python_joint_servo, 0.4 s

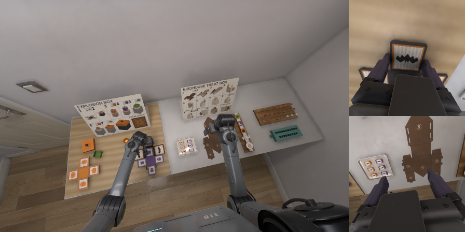R joints -12 -1 7 111 2 -99 -10, 358 -295 202, 0 0 -100, 0 -100 0, 94. L joints 5 5 -18 66 -19 -68 32, 407 156 23, 0 -2 -100, -6 -100 2, 76. Torso joints 762. Base. Camera 215 -12 989, 35 -7 -93, -20 -98 0
right.servo_j([-0.208, -0.021, 0.129, 1.931, 0.041, -1.722, -0.171])
right.gripper.move(0.094)
left.servo_j([0.094, 0.088, -0.315, 1.144, -0.336, -1.178, 0.562])
left.gripper.move(0.076)
torso.move(0.762)
base.move(0.000, 0.000, 0.000)

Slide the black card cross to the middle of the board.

right.servo_j([-0.208, -0.021, 0.127, 1.930, 0.041, -1.722, -0.170])
left.servo_j([0.082, 0.096, -0.290, 1.155, -0.321, -1.185, 0.580])
left.gripper.move(0.071)
